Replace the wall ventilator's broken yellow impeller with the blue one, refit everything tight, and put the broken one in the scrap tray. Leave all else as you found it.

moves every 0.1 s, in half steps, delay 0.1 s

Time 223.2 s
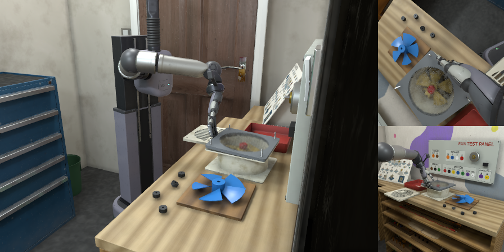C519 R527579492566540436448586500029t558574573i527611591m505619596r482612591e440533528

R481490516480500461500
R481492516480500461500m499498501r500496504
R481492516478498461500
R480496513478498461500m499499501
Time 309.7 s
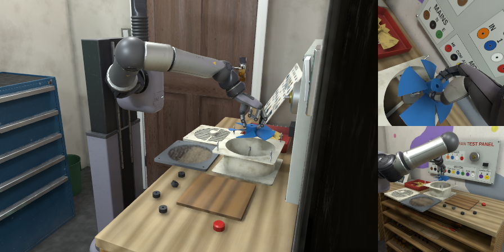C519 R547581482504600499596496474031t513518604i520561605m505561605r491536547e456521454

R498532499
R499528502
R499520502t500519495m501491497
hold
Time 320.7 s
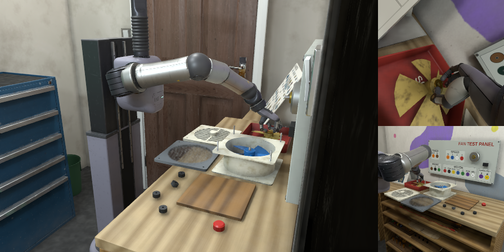C519 R579607538500600500596500474010t514525590i514558592m505537562r491534555e502534499

Rt500501500i500495500
Rt500499500i500499500m500500501
Rt501502499i501497499m500500498r500500499
Rt501503498m500500497r500500497
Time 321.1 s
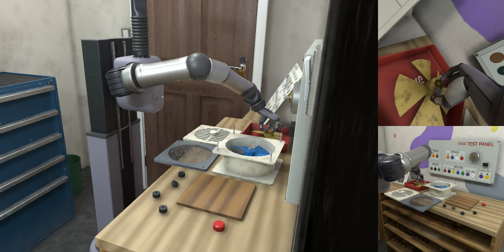C519 R579607538500600500596500474009t514524590i514556592m505536562r491534555e502534499

Rt501504498i501497498
Rm500500497
Rt500504499r500500498
Ri500496499m500500497r500500498
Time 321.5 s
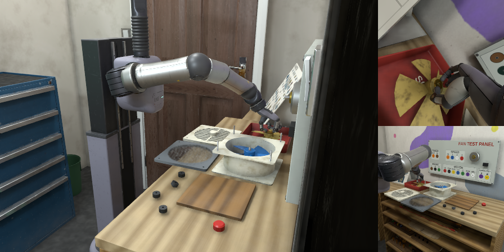C519 R579607538500600500596500474009t515525590i515556591m505536559r491534552e502534499

Rr500500498
hold
Rm500500498r500501498
R500496500
R500492500
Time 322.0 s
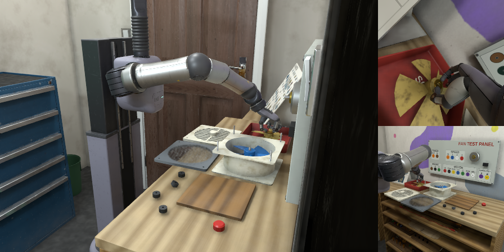C519 R579607538500600500596500474009t515525590i514556592m505536556r491534549e502534499

R500484500m500501499r500501499
R498480501
R498478501
R498476501e497492495
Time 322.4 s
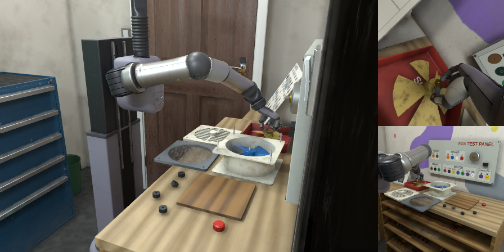C519 R579605538500600500596500474009t515525590i514556592m505537555r491536548e501533498

R500478500e497494495
R500484500e499498496
R500490500
hold
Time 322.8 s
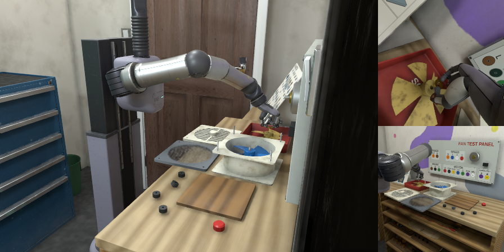C519 R579602538500600500596500474010t515525590i514556592m505537555r491536548e501532498

hold
hold
R491456489
R484416475
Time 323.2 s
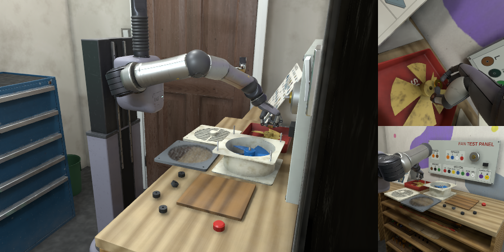C519 R578600537500600500596500474010t515525590i514556592m505537555r491536548e500531497

R473398457
R464412444e456450440
R456436428e449460428
R449460413e443470420
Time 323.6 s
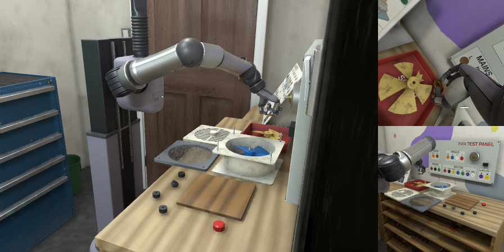C519 R573584528501600500596499474010t515525590i514556592m505537555r491536548e493521487

R442478401e435478413
R436490393e427486411
R434496388499500502500e421494412
R434498388e415500416
